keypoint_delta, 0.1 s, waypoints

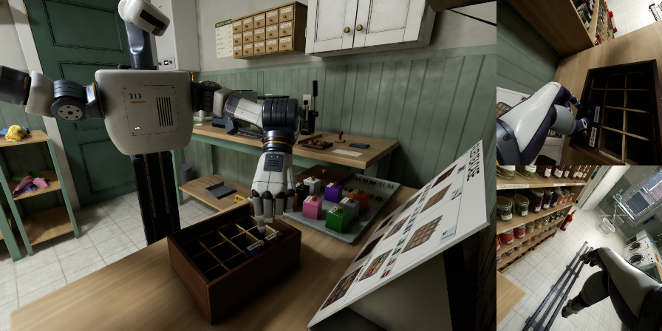R -496 21 318, 0 100 0, -57 0 -82, 96, tips 15 -12 123, 21 106 124, 4 106 125, -13 107 122, -28 104 102. L 28 254 398, -2 100 2, 21 -1 98, 8, tips 15 -30 124, 15 -63 126, 6 -44 68, -10 -41 62, -22 -40 55. Base. Camera 376, 0 32 95, 100 1 0

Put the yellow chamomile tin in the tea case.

R501500501 L523492562501500505499500496t500502500i500497499m500500503r500500503l500500502 B500500500
